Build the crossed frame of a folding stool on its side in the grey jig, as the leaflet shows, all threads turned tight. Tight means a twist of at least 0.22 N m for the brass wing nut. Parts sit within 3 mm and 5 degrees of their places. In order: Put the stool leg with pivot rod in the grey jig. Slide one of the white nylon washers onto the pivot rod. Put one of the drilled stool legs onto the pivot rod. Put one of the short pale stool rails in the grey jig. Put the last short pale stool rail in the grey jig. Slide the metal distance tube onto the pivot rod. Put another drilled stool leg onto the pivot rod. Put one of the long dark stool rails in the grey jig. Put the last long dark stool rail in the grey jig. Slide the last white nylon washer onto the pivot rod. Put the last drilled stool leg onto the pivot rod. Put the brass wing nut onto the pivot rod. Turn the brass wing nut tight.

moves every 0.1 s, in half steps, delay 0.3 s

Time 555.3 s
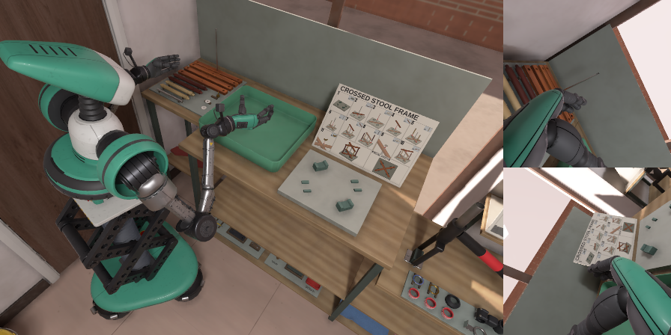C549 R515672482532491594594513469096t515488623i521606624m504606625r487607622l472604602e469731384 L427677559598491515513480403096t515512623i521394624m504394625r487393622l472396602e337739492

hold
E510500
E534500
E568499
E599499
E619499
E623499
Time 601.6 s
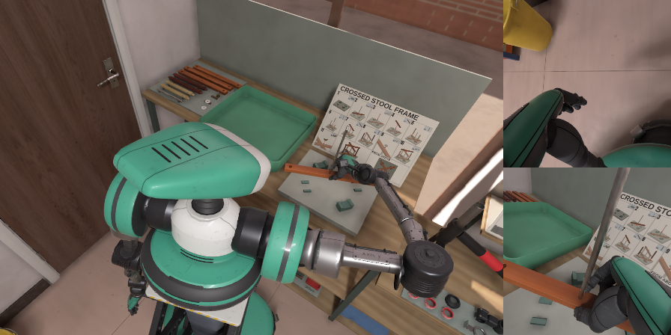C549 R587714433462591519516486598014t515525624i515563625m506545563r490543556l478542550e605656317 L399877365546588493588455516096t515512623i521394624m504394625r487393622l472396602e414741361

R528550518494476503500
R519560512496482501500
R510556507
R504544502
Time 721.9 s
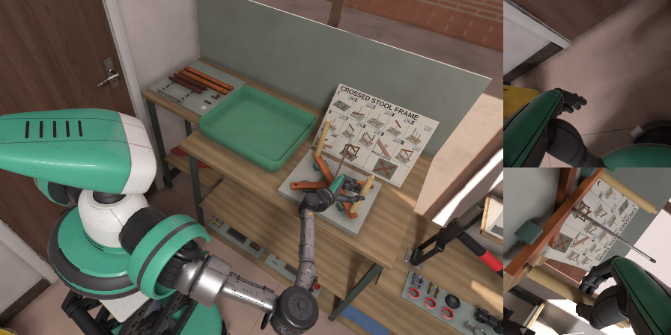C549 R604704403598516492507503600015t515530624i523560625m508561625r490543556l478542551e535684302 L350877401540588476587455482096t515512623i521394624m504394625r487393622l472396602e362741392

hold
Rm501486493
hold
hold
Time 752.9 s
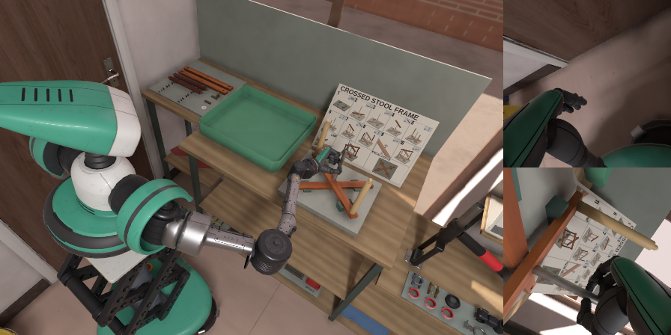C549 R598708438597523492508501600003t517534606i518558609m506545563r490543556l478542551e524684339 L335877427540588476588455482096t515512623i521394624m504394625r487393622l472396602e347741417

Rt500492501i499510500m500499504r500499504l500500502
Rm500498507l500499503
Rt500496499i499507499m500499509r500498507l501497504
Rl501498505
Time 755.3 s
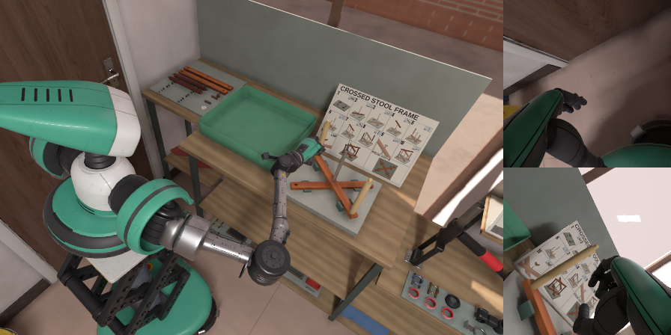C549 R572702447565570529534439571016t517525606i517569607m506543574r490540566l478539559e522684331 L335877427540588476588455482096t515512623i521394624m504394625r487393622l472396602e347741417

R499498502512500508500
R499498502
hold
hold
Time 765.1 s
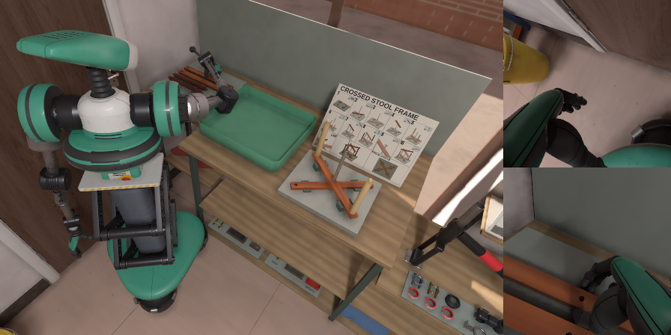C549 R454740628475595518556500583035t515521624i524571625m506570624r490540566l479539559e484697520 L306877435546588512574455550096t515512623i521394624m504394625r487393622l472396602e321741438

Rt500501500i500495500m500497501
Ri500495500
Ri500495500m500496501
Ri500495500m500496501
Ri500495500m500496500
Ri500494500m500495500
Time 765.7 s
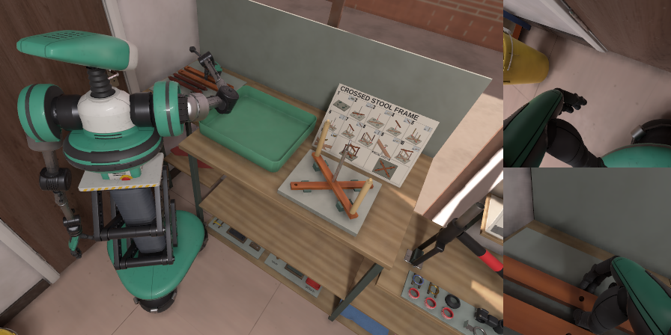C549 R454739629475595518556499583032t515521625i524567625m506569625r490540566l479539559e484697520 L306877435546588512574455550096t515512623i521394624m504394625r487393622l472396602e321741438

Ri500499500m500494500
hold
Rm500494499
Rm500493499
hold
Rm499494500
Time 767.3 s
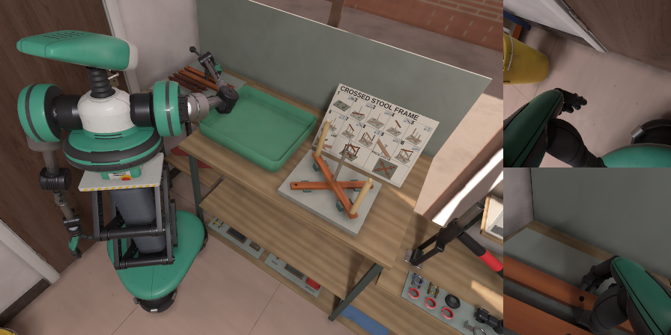C549 R454739628475595518556499583024t515524624i524562625m507563625r490540563l479539557e484697520 L306877435546588512574455550096t515512623i521394624m504394625r487393622l472396602e321741438

R512406492504496499500t503530490i498484494m499485494l500500498
R521400488504494499500t504534488i497483494m499484493r499501497l500501498e524462496
R529394486504492499500t504537486i497481493m499482491
R531394485504492499500l500501499
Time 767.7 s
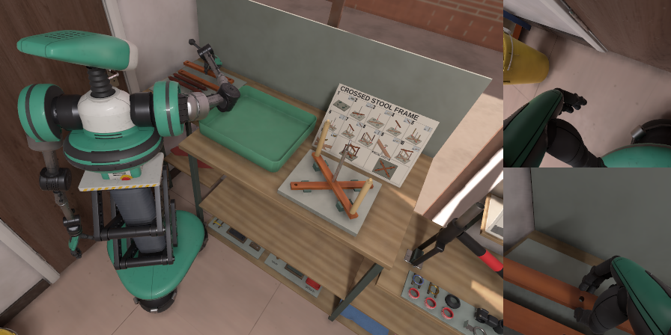C549 R454727628475595518557499582024t514523624i524562625m507562625r491540560l479539554e486694520 L306877435546588512574455550096t515512623i521394624m504394625r487393622l472396602e321741437

R531394485506492498500r500501499l500501499
R531394485506492498500
R530394483504490499500
R530394483504490499500r500502499l500501500
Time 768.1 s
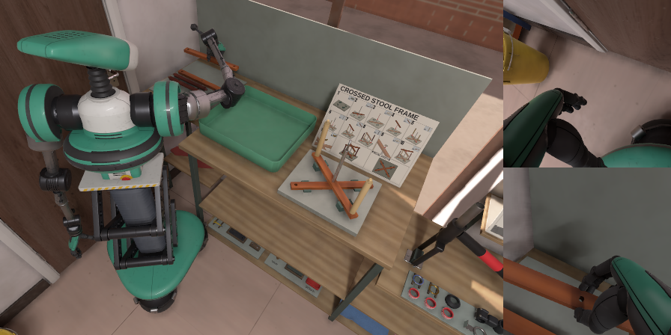C549 R460705625475595520552496585024t514523624i523562626m507562625r490541557l479540552e491686519 L306877436545588512574455550096t515512623i521394624m504394625r487393622l472396602e321741437

R530396483506492498500e506460500
R531400485506492498500e504458501
R527410486506492498500
R521422488504494499500
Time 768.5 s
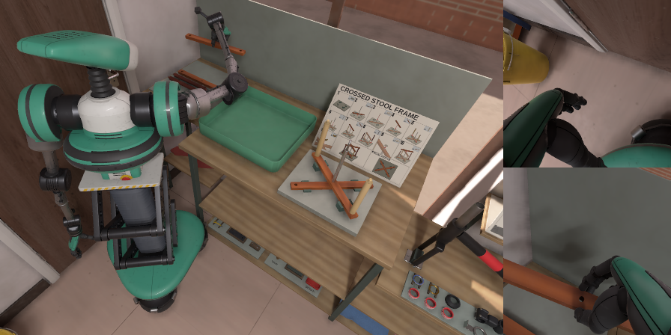C549 R467683622475594522546492588024t514523624i523562626m507562625r490542556l478541551e493679519 L306877435545588512574455550096t515512623i521394624m504394625r487393622l472396602e321741437

R516438490504496499500
R513454493502496499500
R507474495t506537485
hold
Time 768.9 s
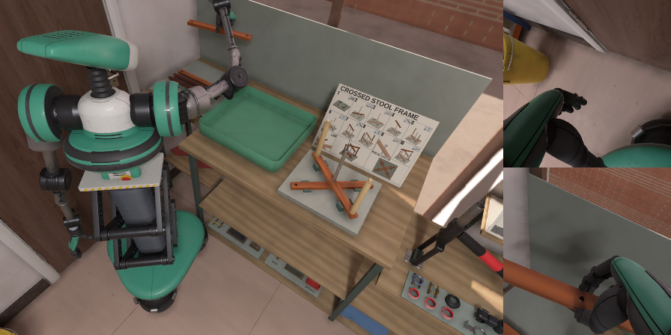C549 R472664619475594524541488590024t514523624i523562626m507562625r490543556l478542551e493671519 L306877436545588512574455550096t515512623i521394624m504394625r487393622l472396602e321741437

hold
hold
B499499497
B495496490
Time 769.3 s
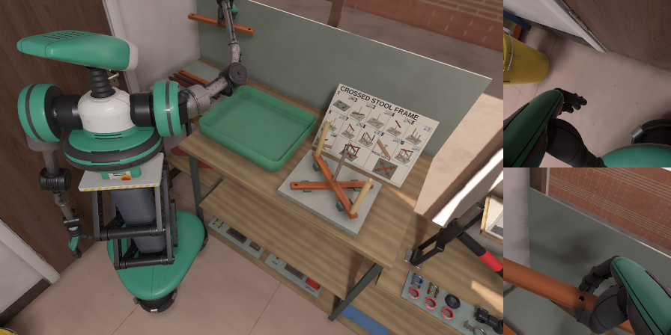C549 R474657618475594524540487591024t515523624i523562626m507562625r490543556l478542551e492669520 L306877435546588512574455550096t515512623i521394624m504394625r487393622l472396602e321741437

B490493479
B485489468
R508496493 B480485457
B476481448
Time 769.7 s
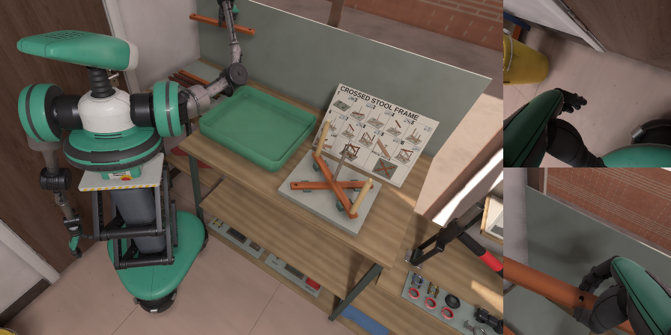C549 R476658617476594524541487590024t515524624i523562626m507562625r490543556l478542551e494669518 L307878436546588511575455549096t515512623i521394624m504394625r487393622l472396602e322741437

B472479439
R501498497 B468477432
B465476426
B463475422
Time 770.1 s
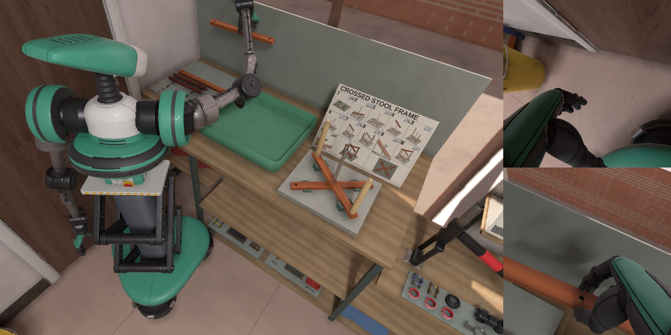C549 R504657597479594527552487585024t515524624i523562626m507562625r490543556l478542551e508669497 L313877439547588506580455539096t515512623i521394624m504394625r487393622l472396602e328741438

B462474420
B462473421
B463474422
Rt504536486 B465475425
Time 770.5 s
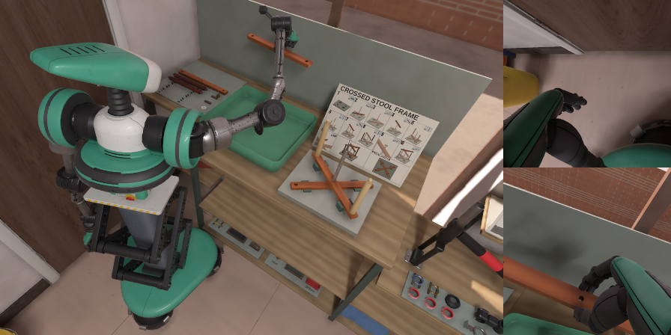C549 R545658556485594531569487572024t515524624i523562626m507562625r490543556l478542551e528669457 L325877441547588495587455521096t515512623i521394624m504394625r487393622l472396602e339741438

B467477429
B470478436
B474481443
B478484453
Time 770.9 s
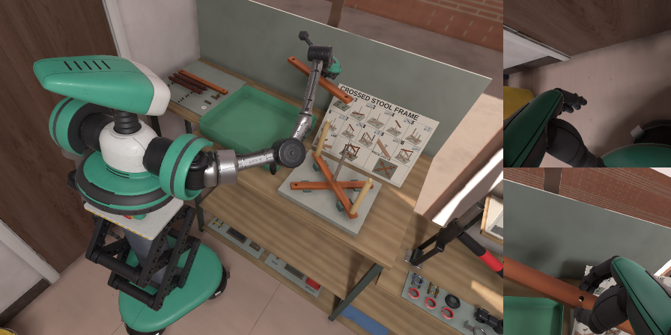C549 R579658502492594534583487554024t515524624i523562626m507562625r490543556l478542551e539669410 L338877442544588485589455501096t515512623i521394624m504394625r487393622l472396602e351741435

B483487463
B488490474
B493495485
hold
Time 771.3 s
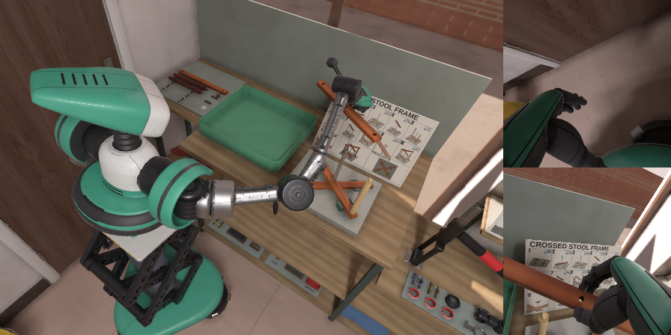C549 R594657462498594535591487540024t515524624i523562626m507562625r490543556l478542551e540669374 L346877440542588478588455487096t515512623i521394624m504394625r487393622l472396602e359741431

hold
hold
hold
hold
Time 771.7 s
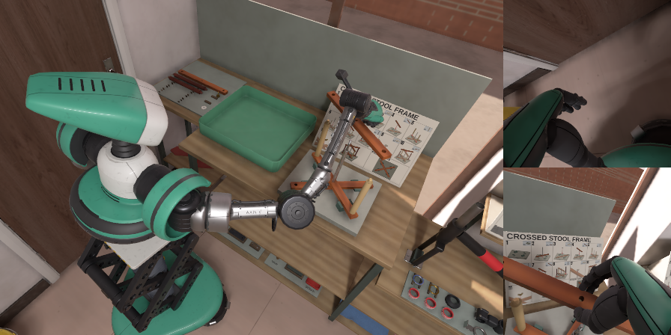C549 R598657444500594535593487534024t515524624i523562626m507562625r490543556l478542551e539669363 L350877439540588476587455481096t515512623i521394624m504394625r487393622l472396602e361741429

hold
hold
hold
hold
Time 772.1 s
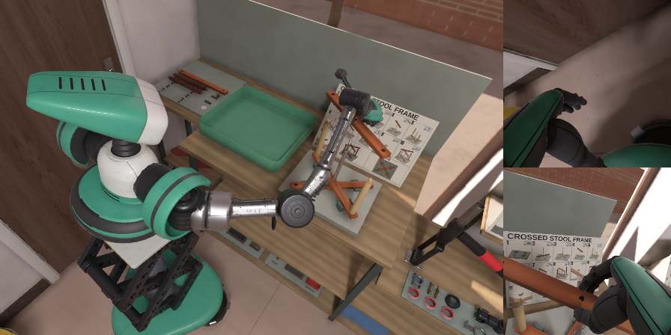C549 R598657445500594535593487534024t515524624i523562626m507562625r490543556l478542551e539669364 L350877439540588475587455481096t515512623i521394624m504394625r487393622l472396602e361741429

hold
R502500477502504496500
R506504457503508493500
R505516454507508490500
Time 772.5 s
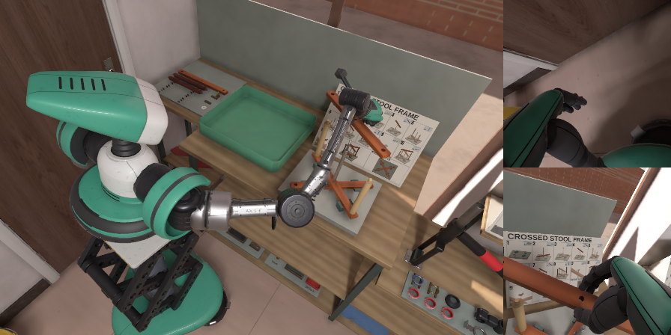C549 R598657445500594535593487534024t515524624i523562626m507562625r490543556l478542551e539669364 L350877439540588475587455481096t515512623i521394624m504394625r487393622l472396602e361741429

R501528468507506484500
R498534484506504483500
R495528496504500486500
R496514500
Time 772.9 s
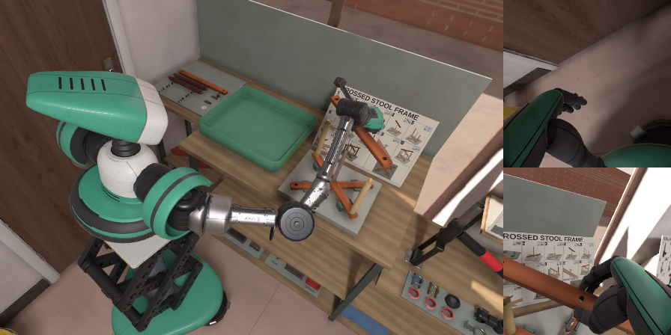C549 R599660438508592538594480529024t515524624i523562626m507562625r490543556l478542551e539672356 L350877439540588475587455481096t515512623i521394624m504394625r487393622l472396602e361741429

hold
hold
R498500499
R494502499
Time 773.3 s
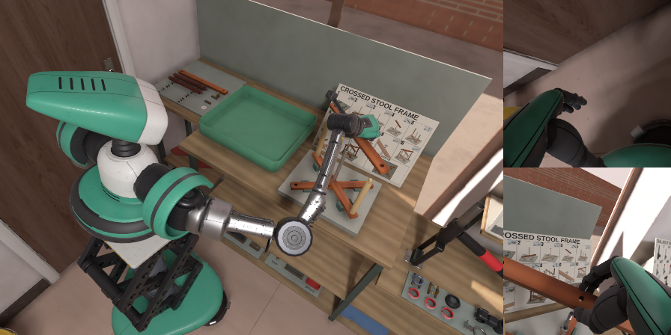C549 R599665436516590540592472528024t515523624i523562626m507562625r490543556l478542551e537675346 L350877439540588475587455481096t515512623i521394624m504394625r487393622l472396602e361741429

R491502500
R489502500
R489504500t503536486
R487504499
R489504500
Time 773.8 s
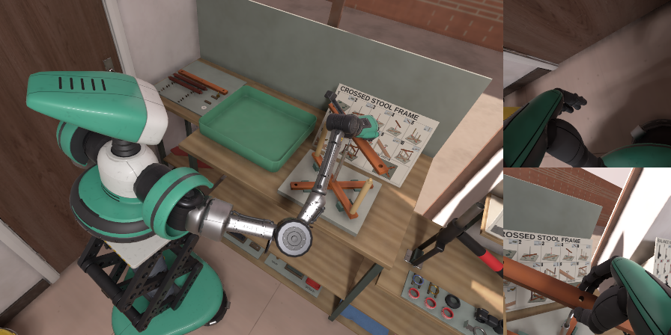C549 R598665436515590540592472528024t515523624i523562626m507562625r490543556l478542551e537675345 L350877439540588475587455481096t515512623i521394624m504394625r487393622l472396602e361741429

R489502500
R489502500
R494506499
R500508500
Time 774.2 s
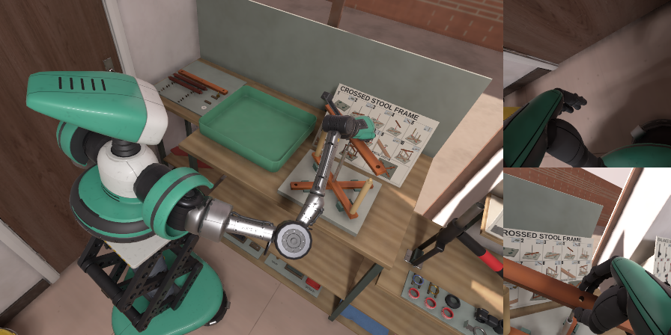C549 R595666436515590540592472528024t515524624i523562626m507562625r490543556l478542551e537676344 L350877439540588475587455481096t515512623i521394624m504394625r487393622l472396602e361741429

R504510502
R505510502
R504508502
R503504503501500498500
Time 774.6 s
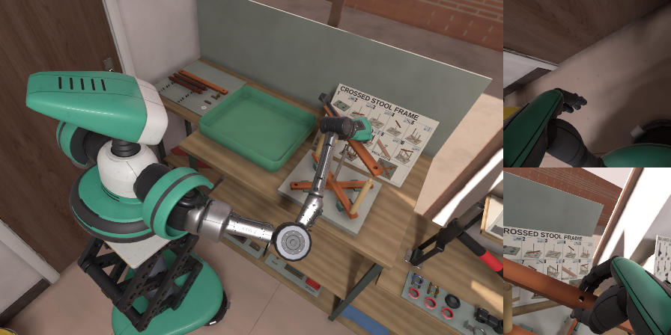C549 R594667436515590540592472528024t515524624i523562626m507562625r490543556l478542551e536676343 L350877439540588475587455481096t515512623i521394624m504394625r487393622l472396602e361741429

R503502503
R501502503
R503502499499500502500
R504500495
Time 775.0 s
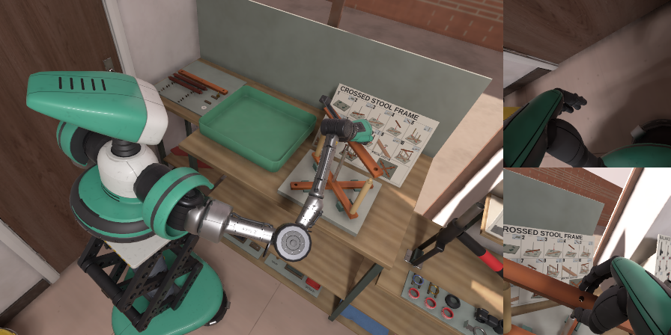C549 R595670437516590540592472528024t515524624i523562626m507562625r490543556l478542551e536676342 L350877439540588475587455481096t515512623i521394624m504394625r487393622l472396602e361741429

R504498495498500504500
R501498498497500507500
R502500501495500511500
R505502504493500516500
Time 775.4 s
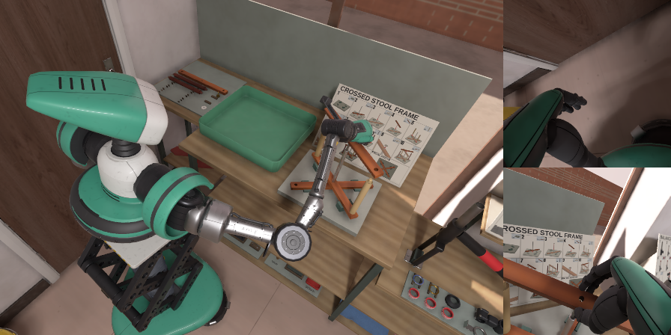C549 R596670437515591540592472528024t514524624i523562626m507562625r490543556l478542551e536676343 L350877439540588475587455481096t515512623i521394624m504394625r487393622l472396602e361741429

R504502506490500517500
R499504506489500515500
R498504504491502511500
R499504502494502508500
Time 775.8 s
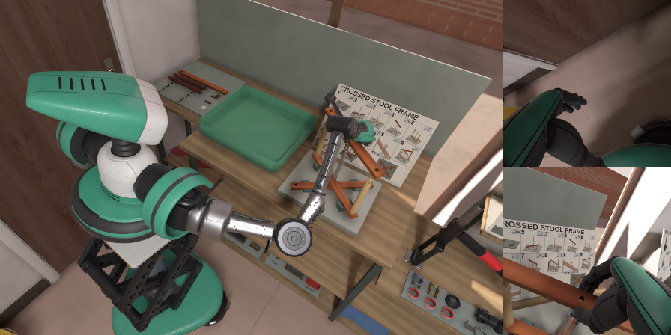C549 R596670437510592537593479529024t514524624i523562626m507562625r490543556l478542551e537676347 L350877439540588475587455481096t515512623i521394624m504394625r487393622l472396602e361741429

R497506501498500505500
R497508501
R498510499
R498508499
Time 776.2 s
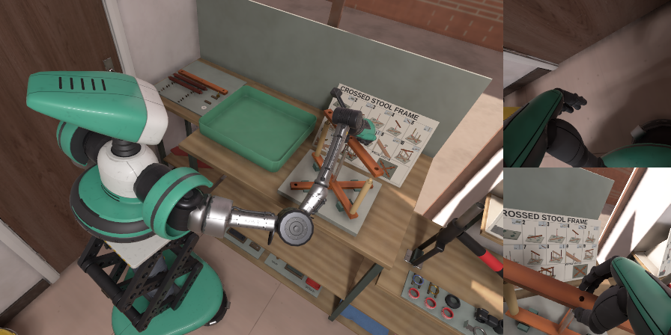C549 R596671437500595530595491529024t514524624i523562626m508562625r490543556l478542551e539675354 L350877439540588475587455481096t515512623i521394624m504394625r487393622l472396602e361741429

R502506501498500505500
R505502502495500515500
R506500501501500518500
R504500495512500512500
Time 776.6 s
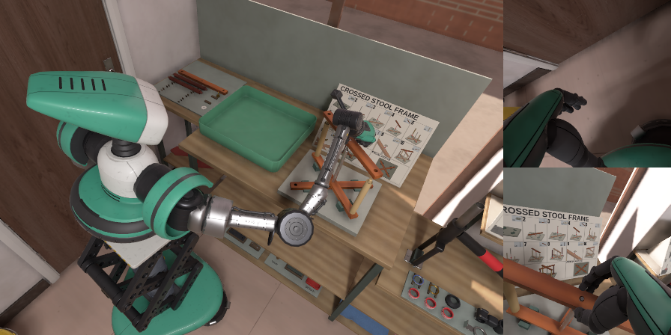C549 R596674437498595530595492530024t514524624i523562626m508563625r490543556l478542551e538676353 L350877439540588475587455481096t515512623i521394624m504394625r487393622l472396602e361741429

R502500490517500501500
R496500489515502487500
R493500497503502484500
R493502506489500491500
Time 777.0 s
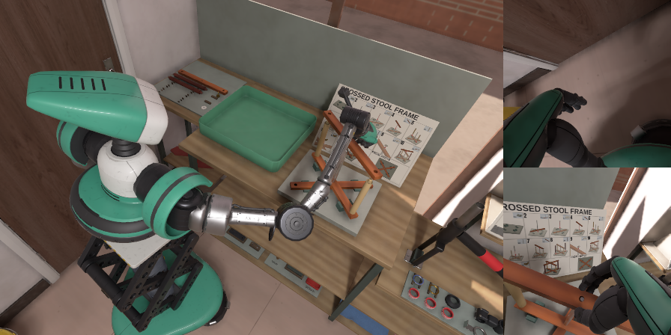C549 R597674438488594531595502530024t514524624i523562626m508562625r490543556l478542551e539675356 L350877439540588475587455481096t515512623i521394624m504394625r487393622l472396602e361741429

R499504508487500499500
R500506504496500505500
R501506498501500507500
R502502496t505536486
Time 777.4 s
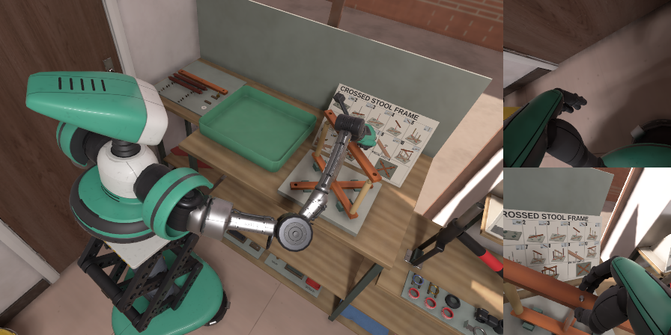C549 R596675437496594534595493529024t514524624i523562626m508563625r490543556l478542551e538677351 L350877439540588476587455481096t515512623i521394624m504394625r487393622l472396602e361741429

hold
hold
hold
hold
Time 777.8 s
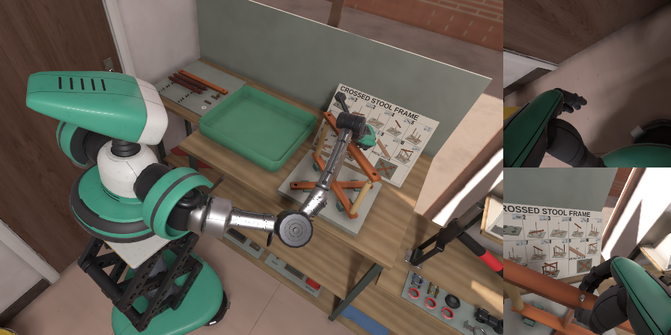C549 R597676437493594532596497529024t514524624i523562626m508562625r490543556l478542551e538677353 L350877439540588475587455481096t515512623i521394624m504394625r487393622l472396602e361741429

R500502500
R500504500
R500506500
R498506499
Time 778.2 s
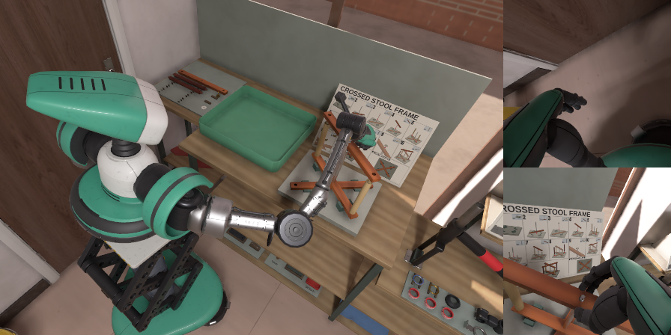C549 R597676437493594532596497529024t515524624i523562626m508562625r490543556l478542551e538677353 L350877439540588475587455481096t515512623i521394624m504394625r487393622l472396602e361741429

R498506499
R500506500
R500506500
R500506500
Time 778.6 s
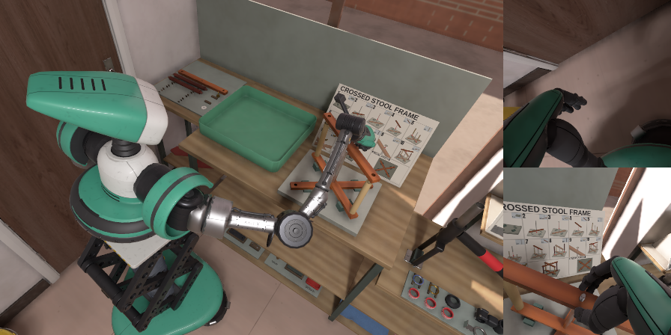C549 R597678437493594532596497529024t515524624i523562626m508562625r490543556l478542551e538677352 L350877439540588475587455481096t515512623i521394624m504394625r487393622l472396602e361741429

R500508500
R500508500e499498493
R500508500e499496493
R498506499 Le498500499
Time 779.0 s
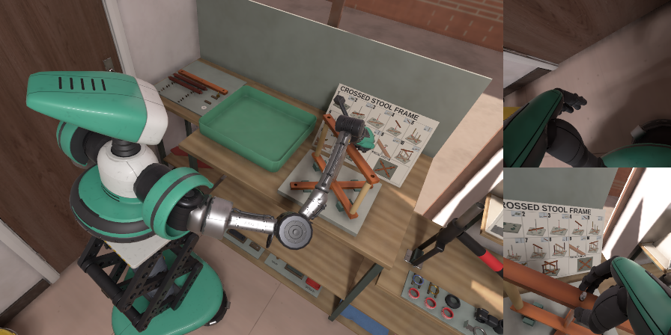C549 R597679437493594532596497529024t515524624i523562626m508562625r490543556l478542551e538678352 L350877439540588475587455481096t515512623i521394624m504394625r487393622l472396602e361741429

R500508500
R500506500500502500500
hold
hold
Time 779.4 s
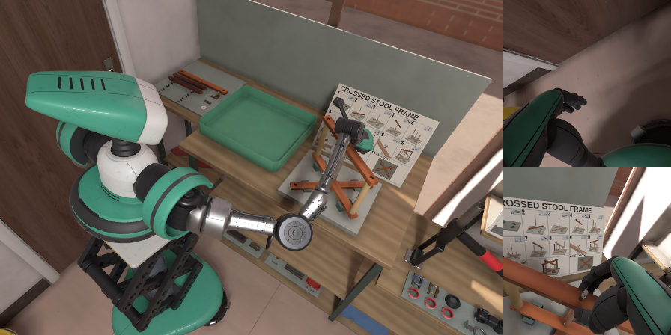C549 R597681437493594532596497529024t515524624i523562626m508562625r490543556l478542551e538678350 L350877439540588476587455481096t515512623i521394624m504394625r487393622l472396602e362741430

Rt503528492i498486495m498486494
Rt501510498i500495498m499495498
Rt500499500i500501500m500501500
R500502500t500499500
Rt500499500i499502500m501502500
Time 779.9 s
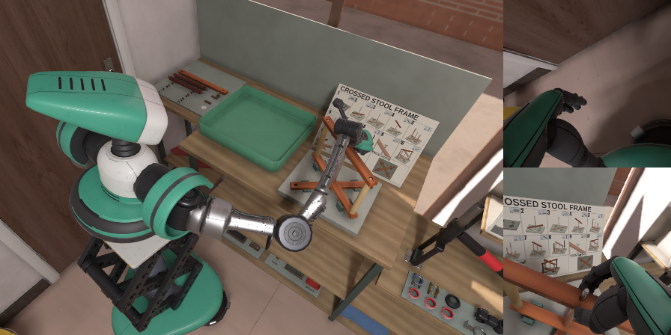C549 R597682437493594532596497528024t515523624i524562626m507562626r490543556l478542551e538678350 L350877439540588475587455481096t515512623i521394624m504394625r487393622l472396602e361741429

Rt500499500i500502500m500502500
Rt500496500i500507500m500507500r500499501l500499501
Rt500493500i500511500m499511500r500499502l500500503
Rt500496500r500498506l500499504
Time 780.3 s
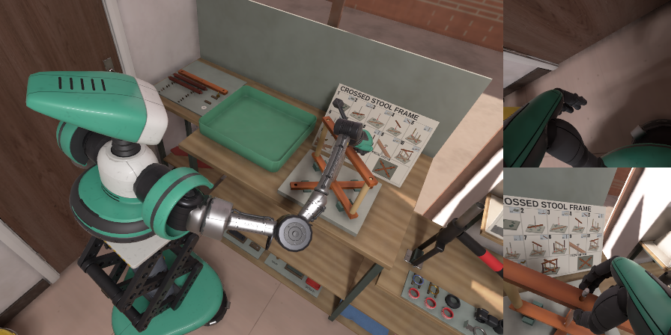C549 R597682437493594532596497528029t515521625i524564626m507564626r490543556l478542551e538678350 L350877439540588475587455481096t515512623i521394624m504394625r487393622l472396602e361741429

Rt501500500r500499504l501498506
Rm500501500r500499507
Rr500499505l500499502
R500494500t500501500r500499503l500500502
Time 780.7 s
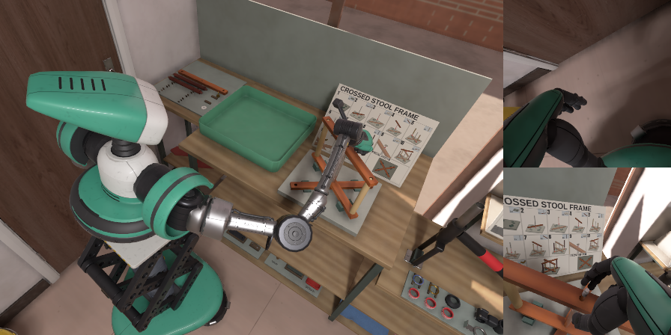C549 R597682437493594532596497528045t514516625i523575626m507575626r490541560l478541554e538678350 L350877439540588475587455481096t515512623i521394624m504394625r487393622l472396602e361741429

R500474500r500500502
R497450501
R492432507501500498500
R481430518502498495500l501499501
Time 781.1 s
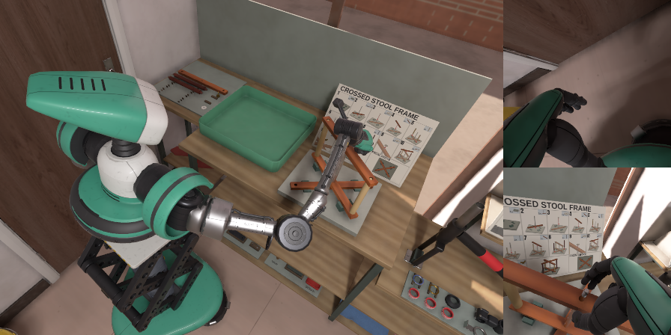C549 R597681437493594532596497528043t515518625i523576626m507575626r490540565l478540558e538678350 L350877439540588475587455481096t515512623i521394624m504394625r487393622l472396602e361741429

R456464544507500485500
R428508571510502478500
R413538586512502473500e496528489
R409548588515500472500 Le500500500
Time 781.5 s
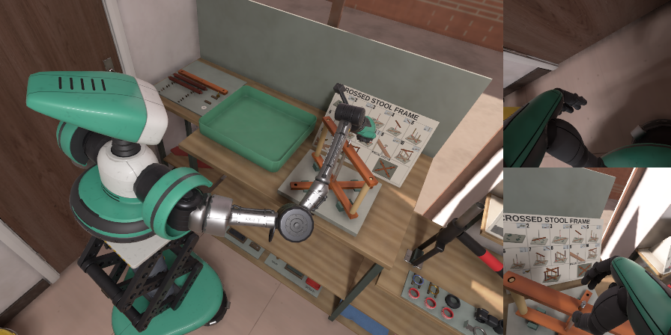C549 R594668440496594534596494529043t515518625i523576626m507575626r490540566l479539560e539674356 L350877439540588475587455481096t515512623i521394624m504394625r487393622l472396602e361741429

R409552588514500474500
R410552587514500474500
R414548584514500474500
R420546580513500475500
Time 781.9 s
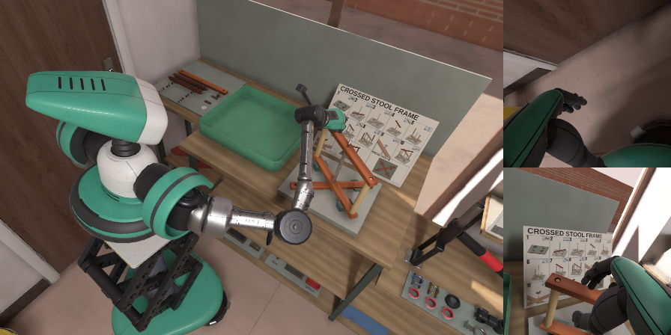C549 R576676458515589543592472526043t515518625i523576626m507575626r490540566l479539560e538679355 L350877439540588475587455481096t515512623i521394624m504394625r487393622l472396602e361741430

R429540569512500479500e489532552
R441534557510500483500e490524546
R456526544507500485500
R467520533505500489500
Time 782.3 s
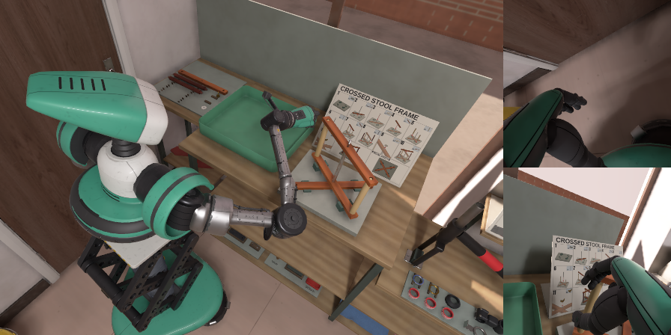C549 R559685476531580552586453522043t515518625i523576626m507575626r490540566l479539560e537689365 L350877439540588475587455481096t515512623i521394624m504394625r487393622l472396602e361741429

R481508518
R493504506501500498500
hold
hold
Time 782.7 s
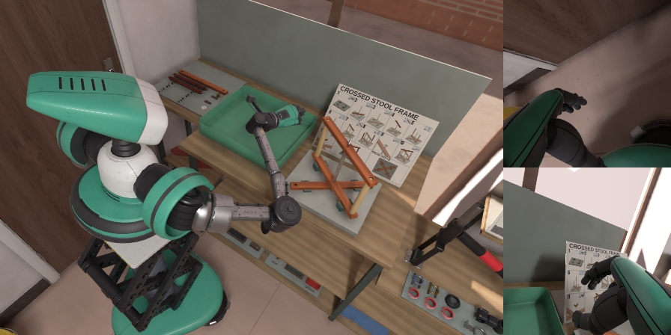C549 R550690484538574556581444519043t515518625i523576626m507575626r490540566l479539560e535693373 L350877439540588475587455481096t515512623i521394624m504394625r487393622l472396602e361741429

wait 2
B501501503
B504506512
B509513525
B514520538
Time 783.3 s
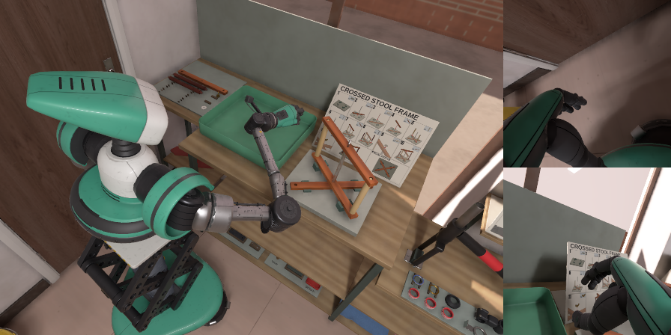C549 R550690484538574556581444519043t515518625i523576626m507575626r490540566l479539560e534694374 L350877439540588475587455481096t515512623i521394624m504394625r487393622l472396602e361741429

B518526550
B520532560
B522535568
B524538573
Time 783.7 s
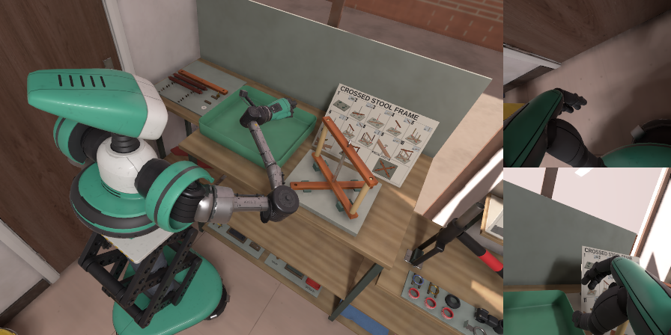C549 R542690499534574559579444524043t515518625i523576626m507575626r490540566l479539560e533694388 L344877440542588479588455487096t515512623i521394624m504394625r487393622l472396602e356741431

B526540576
B526540576
B524538574
B522536568
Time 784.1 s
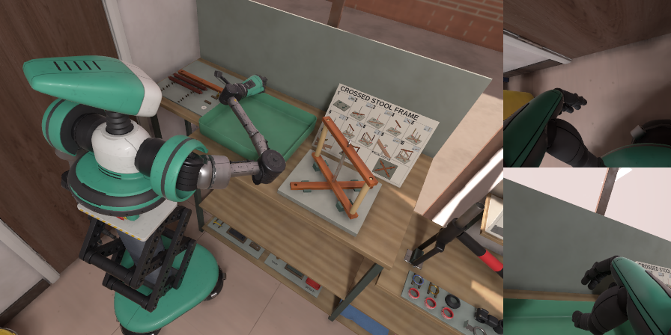C549 R511690538522574564573444539043t515518625i523576626m507575626r490540566l479539560e525694427 L329877442545588487589455504096t515512623i521394624m504394625r487393622l472396602e343741435

B520532560
B518526551
B514520540
B509513526
